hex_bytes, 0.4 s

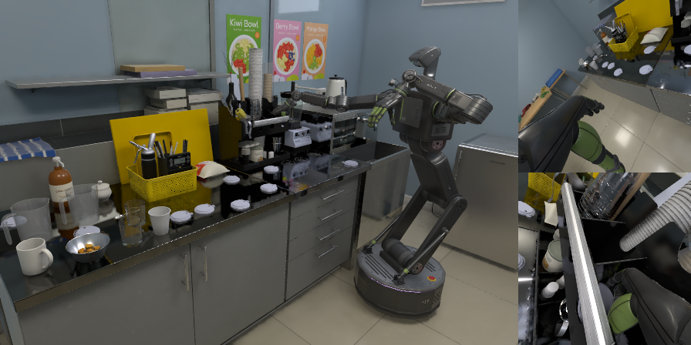R 128 484 2309, -6 99 9, -100 -6 -1, 58, tips 15 -4 125, 15 94 126, 6 44 66, -10 42 59, -22 41 53. L 551 317 1572, 0 100 0, 96 0 27, 96, tips 15 12 123, 21 -106 124, 4 -106 125, -13 -107 122, -28 -104 102. Base. Camera 707, 1 33 94, 100 -2 0

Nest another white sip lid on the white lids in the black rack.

8078037F08008008005B18017D77FC7FF8457FD80080080E8037FD80E800800800800800800800800800000800800800800800800800800800800800800800800800800800800
